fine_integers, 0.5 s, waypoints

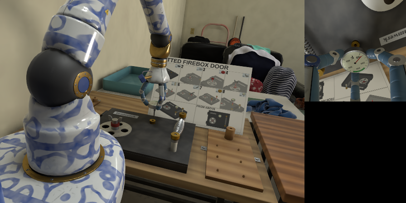R 504 -81 107, 0 -1 -100, 81 59 0, 49, tips 0 -32 146, 27 16 146, -29 17 146. Camera -272 -256 414, 91 22 -35, 27 -96 9
50378,-8089,10652,14152,27968,-60,4866,0,-3213,14592,2749,1581,14570,-2865,1669,14614

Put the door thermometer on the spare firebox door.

49859,-7816,9520,14150,27979,-61,3408,0,-1642,14018,832,529,13736,-839,400,13805
